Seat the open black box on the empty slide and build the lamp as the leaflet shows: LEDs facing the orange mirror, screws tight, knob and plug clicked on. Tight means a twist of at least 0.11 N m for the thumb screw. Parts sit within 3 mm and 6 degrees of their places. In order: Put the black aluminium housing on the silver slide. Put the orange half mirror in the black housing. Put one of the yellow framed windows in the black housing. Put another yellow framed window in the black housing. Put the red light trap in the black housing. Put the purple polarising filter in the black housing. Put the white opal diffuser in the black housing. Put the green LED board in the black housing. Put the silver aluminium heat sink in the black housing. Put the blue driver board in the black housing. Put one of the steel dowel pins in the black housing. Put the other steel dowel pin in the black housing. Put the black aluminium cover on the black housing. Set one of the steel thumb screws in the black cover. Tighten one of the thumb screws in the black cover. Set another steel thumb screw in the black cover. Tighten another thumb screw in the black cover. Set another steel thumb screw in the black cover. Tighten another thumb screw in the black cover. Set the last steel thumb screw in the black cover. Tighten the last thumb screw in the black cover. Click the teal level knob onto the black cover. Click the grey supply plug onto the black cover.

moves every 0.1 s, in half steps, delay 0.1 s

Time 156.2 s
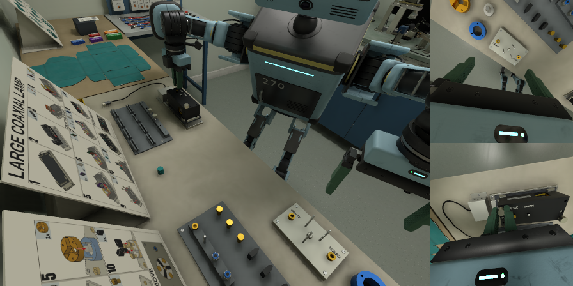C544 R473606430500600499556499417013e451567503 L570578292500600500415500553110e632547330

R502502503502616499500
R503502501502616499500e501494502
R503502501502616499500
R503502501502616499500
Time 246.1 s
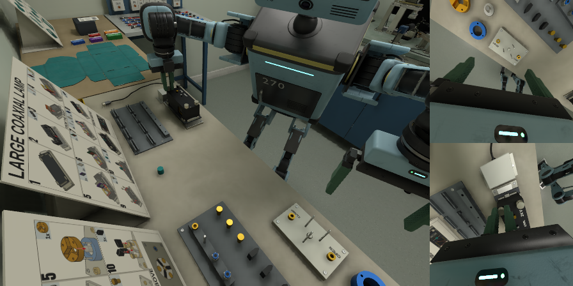C544 R465606425501600501594499534013e449568499 L570578292500600500415500553110e632546331

R500500500501614502500
R500500500501616502500e502494503
R500500500501616502500
R501500502498616501500
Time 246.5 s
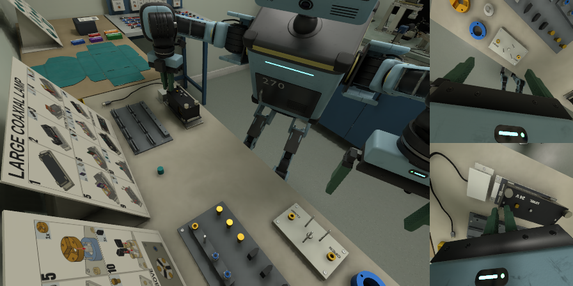C544 R465606425501600501588500452013e449568498 L570578292500600500415500553110e632546331

R500500500498616501500
R500500500501616502500
R500500500503616501500e501494497
R500500500501598502500
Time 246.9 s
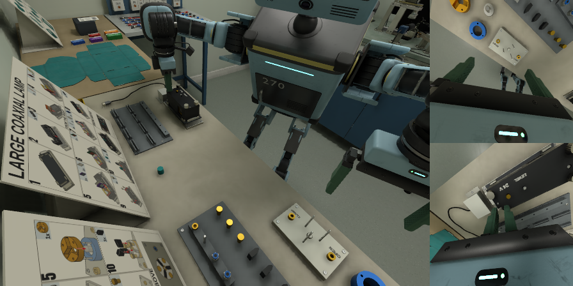C544 R465606425501600500522500402014e450568499 L570578292500600500415500553110e632546331

R500500500500554500500
R500500500500518500500
hold
hold
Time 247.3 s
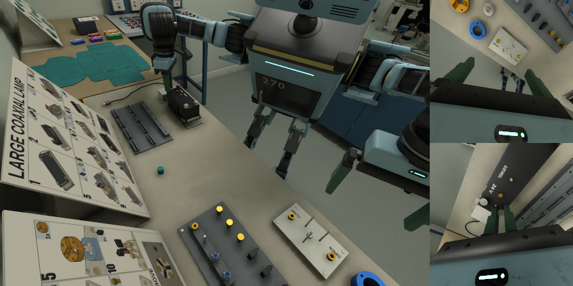C544 R465606425501600500487500401013e450567499 L570578292500600500415500553110e632546331

R500500500500534500500
R500500500500568500500
R500500500500580500500
R500500500503582501500
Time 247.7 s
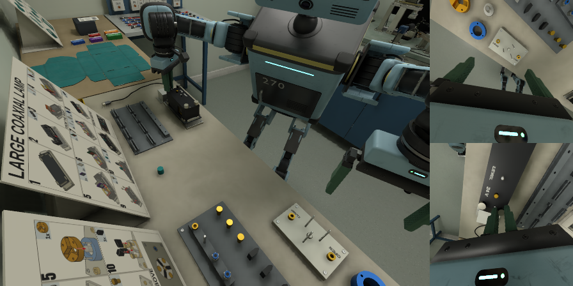C544 R465606425501600500457500410014e450567499 L570578292500600500415500553110e632546331

R500500500503584501500
R500500500500578500500e503494501
R501500502500550500500
hold
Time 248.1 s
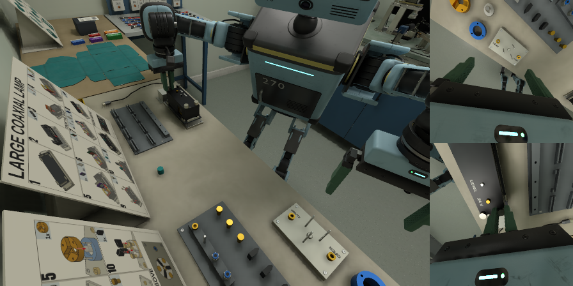C544 R465606425501600500415501447014e450567499 L570578292500600500415500553110e632546331

hold
hold
R500500500500500500514
hold
hold
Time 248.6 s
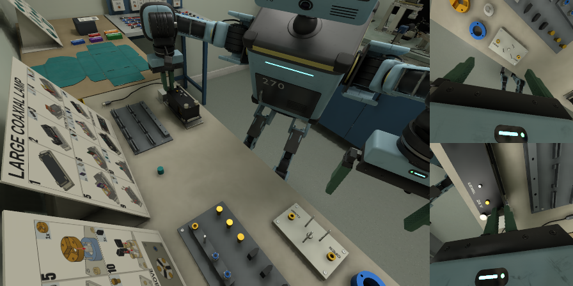C544 R465606425501600500414501450016e450567499 L570578292500600500415500553110e632546331

hold
R500484500
R500454500
R502444471500490500505
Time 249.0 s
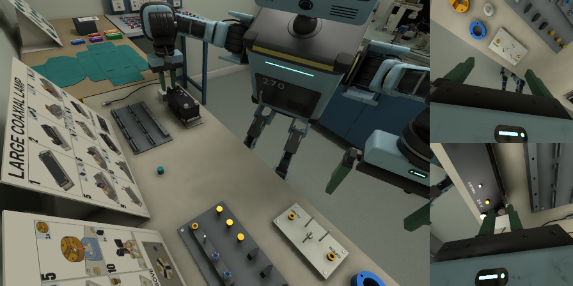C544 R465605425501600500414501450027e450566499 L570578292500600500415500553110e632546331

R505460421500474500500
R506478381500462500500
R506490370500458500500e497466375
R506496370501456502500
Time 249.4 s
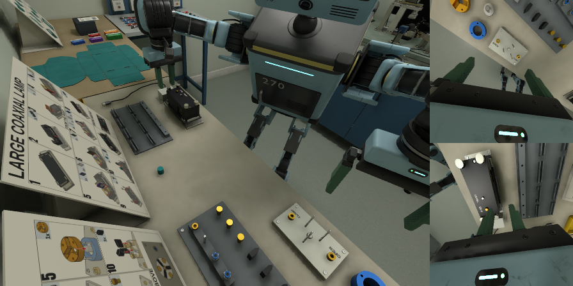C544 R465596414501600500420501439032e448561483 L570578292500600500415500553110e632546331

R506498370499456503500
R506500370498458501500
R506502370498458501500
R506506370498458501500
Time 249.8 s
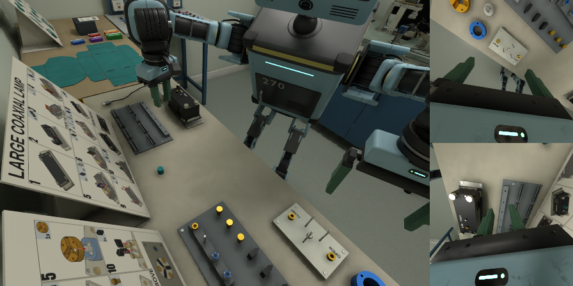C544 R467595382500600501447501415032e451556456 L570578292500600500415500553110e632546331

R507514371498456501500
R506528377498458501500
R503546385498460501500
R502568411498468501500
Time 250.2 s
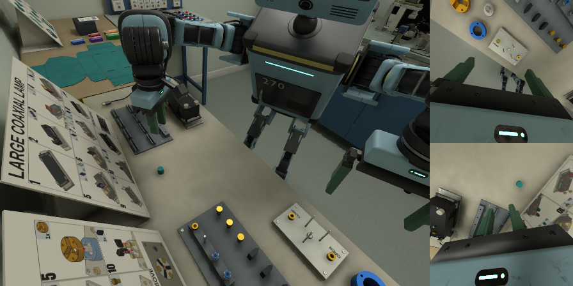C544 R469598355500600501476501403032e462557430 L570578292500600500415500553110e632546331

R501590449498480501500
R497588479
R496560493
R497528499
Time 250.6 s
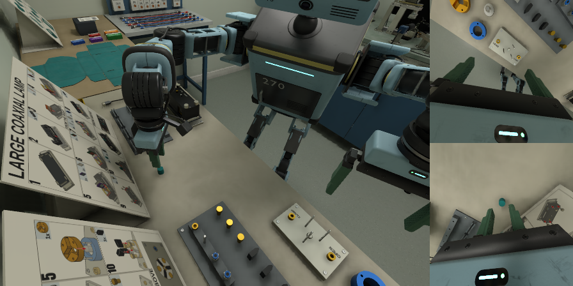C544 R470615342500600501492501400032e470565419 L570578292500600500415500553110e632546331

R500510500498500501500
hold
hold
R498500501
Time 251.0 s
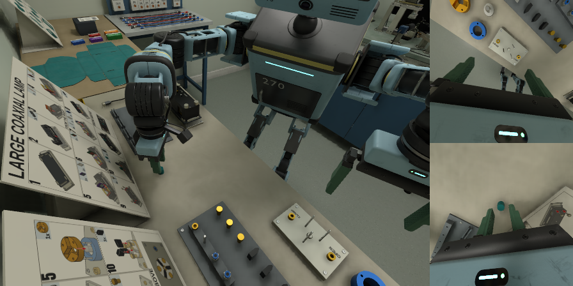C544 R469618342500600500492500400032e469567419 L570578292500600500415500553110e632546331

hold
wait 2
R500520500
R501538502500498500500
R501534502
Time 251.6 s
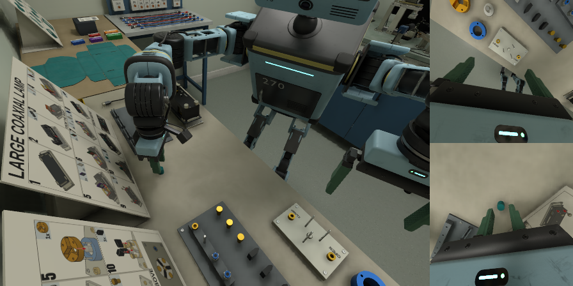C544 R469620342500600500492500400032e469568419 L570578292500600500415500553110e632546331

R500516500
hold
hold
hold
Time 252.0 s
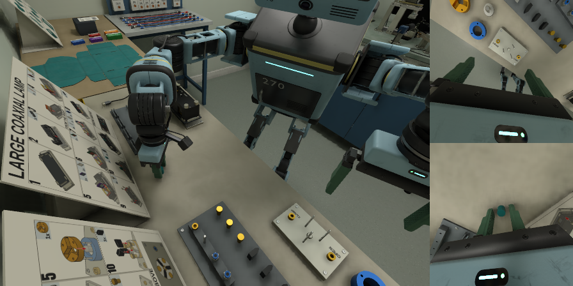C544 R470624342500600500493500400032e468570420 L570578292500600500415500553110e632546331

R500500500500500500468
hold
hold
hold
hold
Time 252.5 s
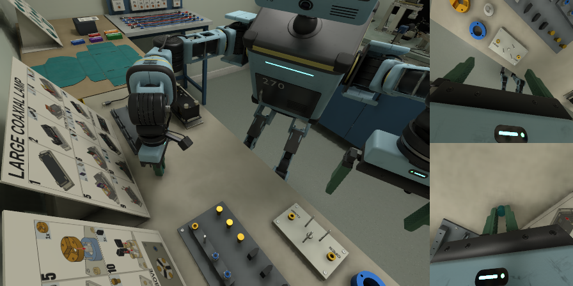C544 R470624342500600500493500400016e468570420 L570578292500600500415500553110e632546331

hold
R500484500
R500458500
R500426500e506458499
R501398502e511444499
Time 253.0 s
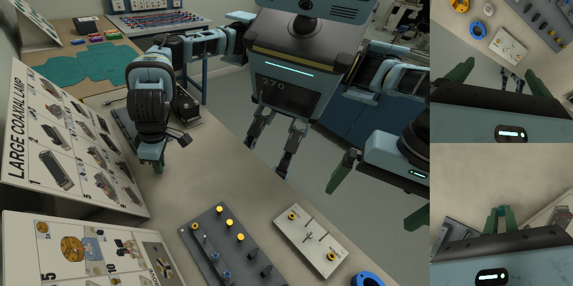C544 R469620342500600500493500400016e469568420 L570578292500600500415500553110e632546331

R504394523e496446514
R508412558e468456548
R508442590500498500500e444470580
R510458610502496499500
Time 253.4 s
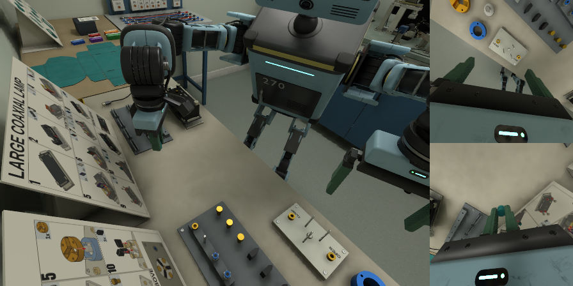C544 R470600348499600500493500400016e467557424 L570579292500600500415500553110e632546331

R513476619502496499500
R513490624502496499500
R513498624
R514502626502496499500
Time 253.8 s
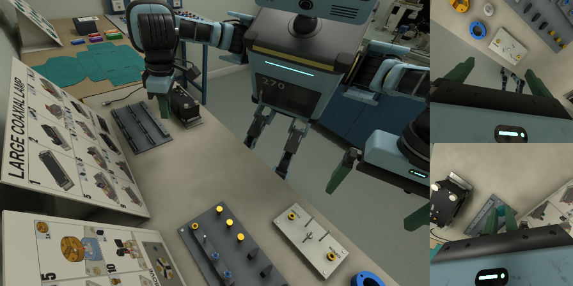C544 R472594369499600499495499400016e454555446 L570578292500600500415500553110e632546331

R514504626502496499500
R513506627502496499500
R513514619e488516608
R512526610502498499500e496518601
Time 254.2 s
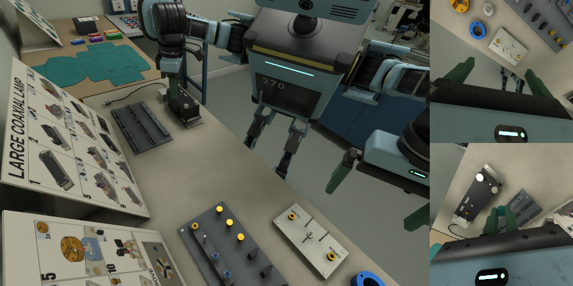C544 R475594399499600499498499400016e448559469 L570578292500600500415500553110e632546331

R509532580
R506530538501498497500
R502524508
hold
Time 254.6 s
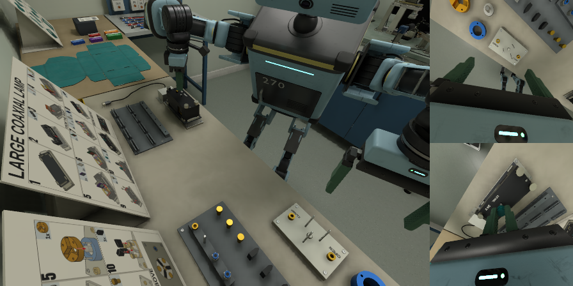C544 R477600416499600499500499400016e448562485 L570578292500600500415500553110e632546331

hold
hold
R500500500
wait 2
R500508500
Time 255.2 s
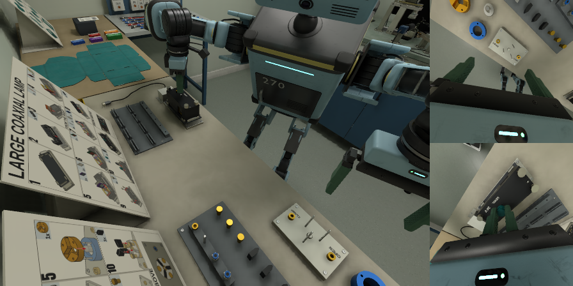C544 R477601416500600500500500400016e447563485 L570578292500600500415500553110e632546331

R500514500500502500500
R500510500
hold
hold
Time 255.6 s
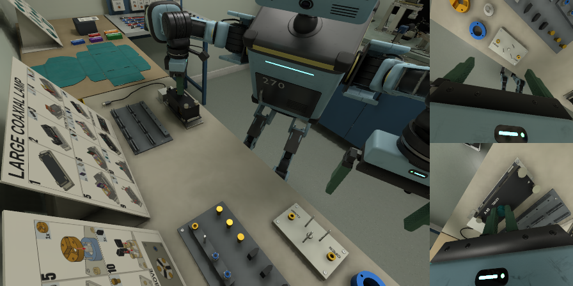C544 R477603416500600500499500400016e447564486 L570578292500600500415500553110e632546331

R500504500
R500508500
R500510500
R501508502
R501510502
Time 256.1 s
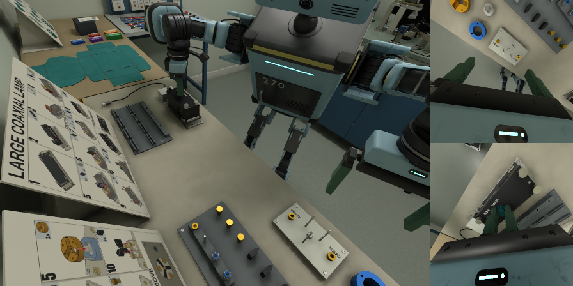C544 R477604416500600500499500400016e447564486 L570578292500600500415500553110e632546331

R500512500
R500514500
R500518500
hold
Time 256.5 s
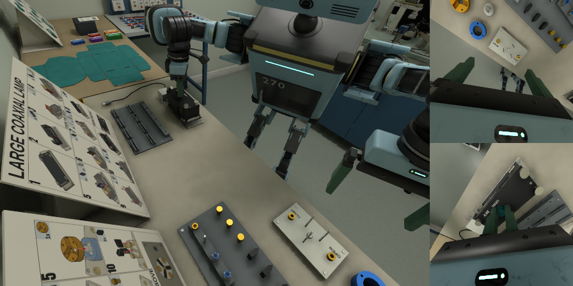C544 R477606416500600499499499400016e447565486 L570578292500600500415500553110e632546331

hold
hold
R500508500
R500498500
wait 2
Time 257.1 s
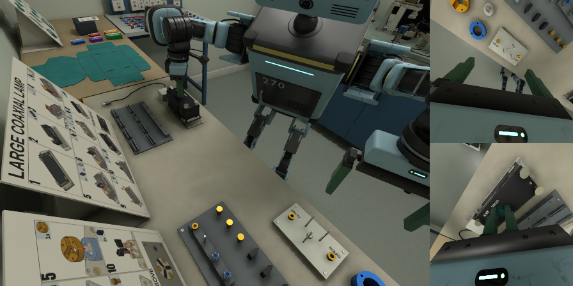C544 R477606416500600500499500400016e447565486 L570578292500600500415500553110e632546331

hold
hold
R500496500500500500510
R500496500500500500509
hold
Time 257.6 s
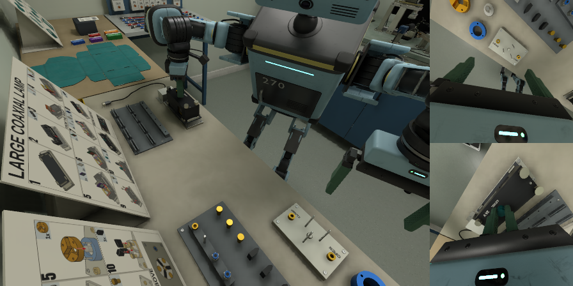C544 R477606416500600500499500400020e447565486 L570578292500600500415500553110e632546331

hold
R500496500
R500470500
R491446501499498503505
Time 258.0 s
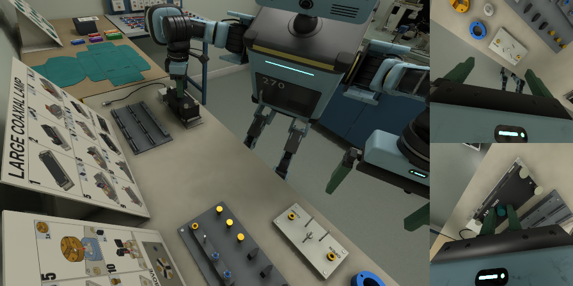C544 R477605416500600500499500400025e447565486 L570578292500600500415500553110e632546331

R442452508498484517500
R389472515499470531500
R361488519497464539500e508508555
R357494520494462542500
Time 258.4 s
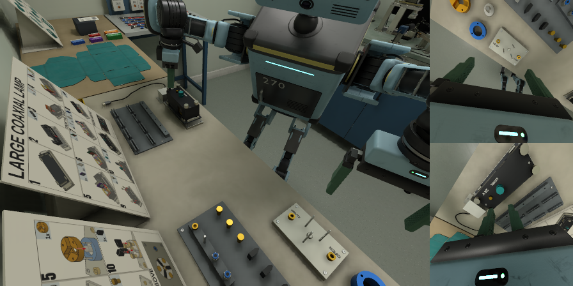C544 R465596417488599498510499401030e448563489 L570578292500600500415500553110e632546331

R358494517490462543500
R358496514487462542500
R360504513483462539500
R365514513482462538500
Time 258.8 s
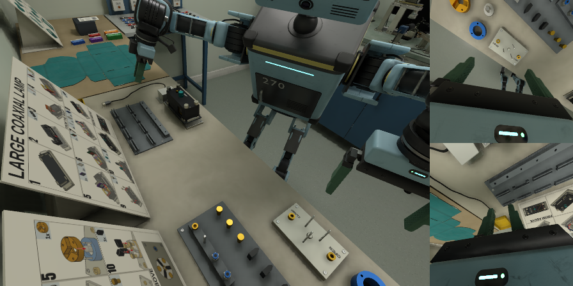C544 R435594420462591484538499407030e451568503 L570578292500600500415500553110e632546331

R373530511480464537500
R388548509479466533500
R423576507485476522500
R461594504491488512500
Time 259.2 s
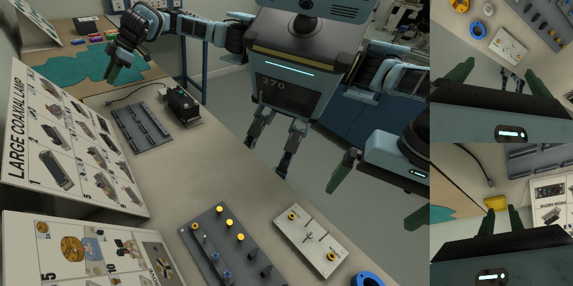C544 R411599422449578463558500419030e457573518 L570578292500600500415500553110e632546331

R487576501
R498544501498498504500
R501518502
hold
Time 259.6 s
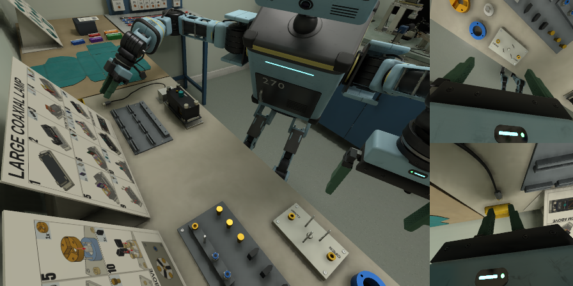C544 R403615423446571454565500424030e459574521 L570578292500600500415500553110e632546331

hold
R501502497
hold
hold
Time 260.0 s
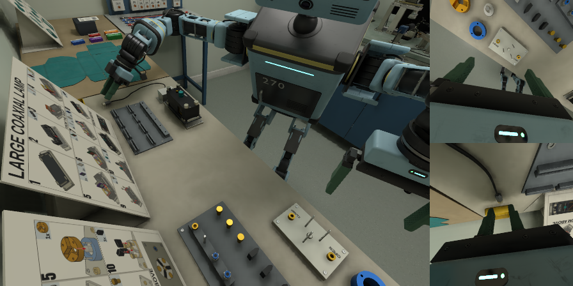C544 R403616423446570454565500424030e459574521 L570578292500600500415500553110e632546331

hold
R497514499
R496526498
R498530497
R500526500
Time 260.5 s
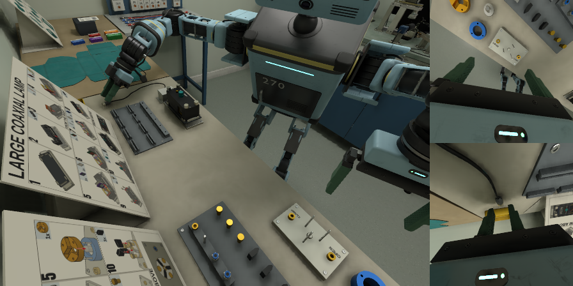C544 R403618423446570454565500424030e459574520 L570578292500600500415500553110e632546331

R501520502
R500512500
R500506500
hold
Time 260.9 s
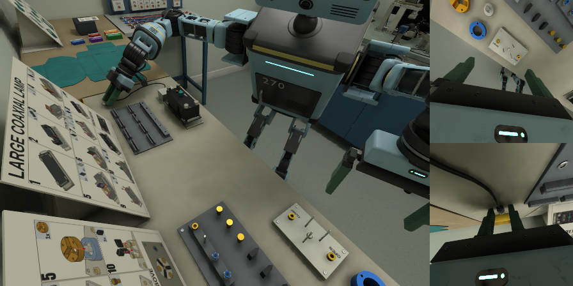C544 R402623422446570454565500424030e459575520 L570578292500600500415500553110e632546331

hold
hold
R500500500499502498470
hold
R500498500500500500500
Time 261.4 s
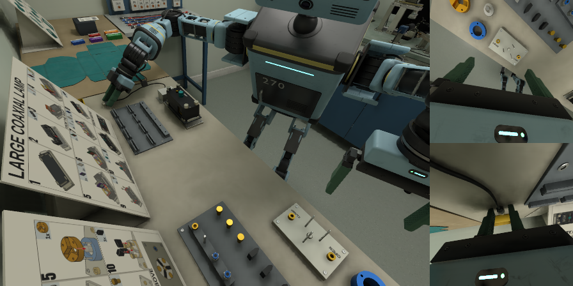C544 R402624422446571454565500424029e459575520 L570578292500600500415500553110e632546331

hold
R500500500
hold
R500486500
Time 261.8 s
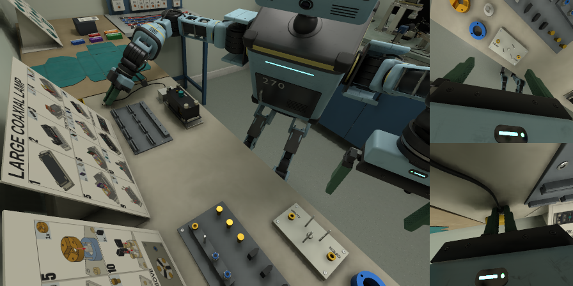C544 R402623422446571454565500424013e459575520 L570578292500600500415500553110e632546331

R500456500
R499428503510504490500
R501410506524510470500
R517404506534514455500
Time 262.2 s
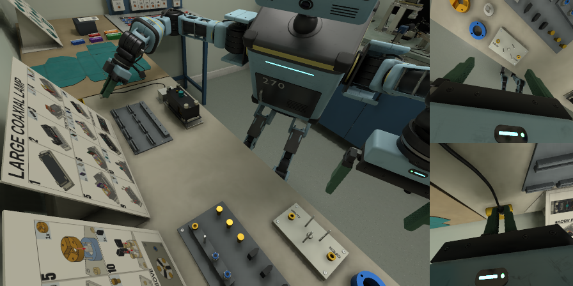C544 R402613423449576459563500422013e458574519 L570578292500600500415500553110e632546331

R537410504537514449500
R566424503538514446500
R595442501536514447500e476466417 Le500500500
R608462500534512451500
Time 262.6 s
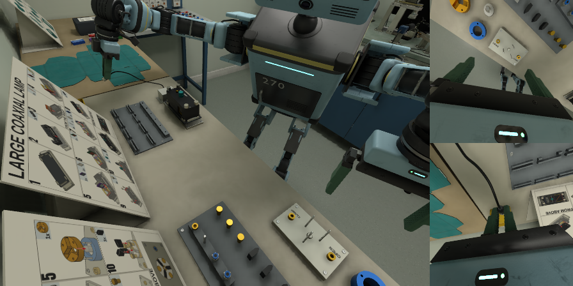C544 R413595424479597485555499416013e450570502 L570578292500600500415500553110e632546331

R606478499529512454500
R602488497527512455500e495478459
R608494496527512450500e499464466
R622496495527514446500e501462474
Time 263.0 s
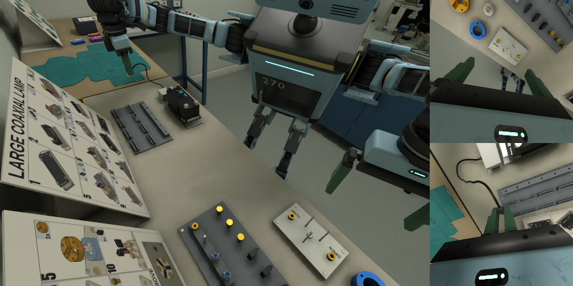C544 R435590424513599506547500412013e448564491 L570578292500600500415500553110e632546331

R629502495527516443500e501480481
R626506495527514443500
R614520494524514445500
R600530493519512452500
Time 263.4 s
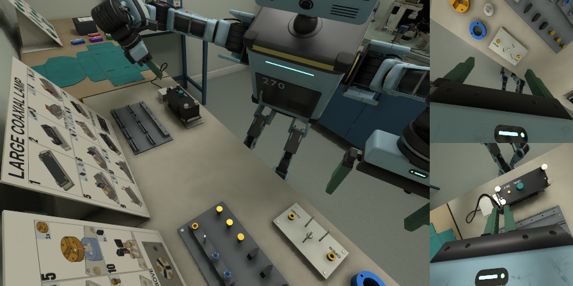C544 R462591423551583521538500408013e448560486 L570578292500600500415500553110e632546331

R562534495512508468500
R524530498
R504518500
hold
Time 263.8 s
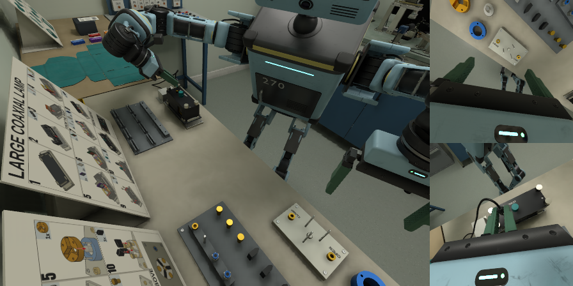C544 R472598422567570524534500406013e447564485 L570578292500600500415500553110e632546331

R500502500
hold
hold
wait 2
R502510499500502500500
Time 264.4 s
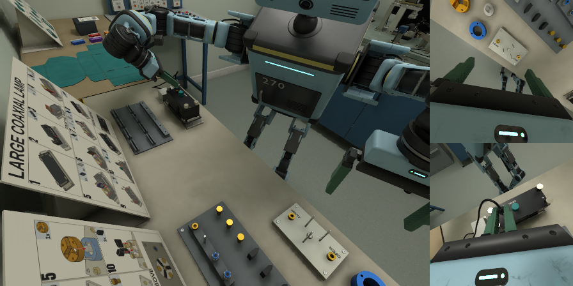C544 R472598422567570524534500406013e447565486 L570578292500600500415500553110e632546331

R501518497
R499514498
hold
hold
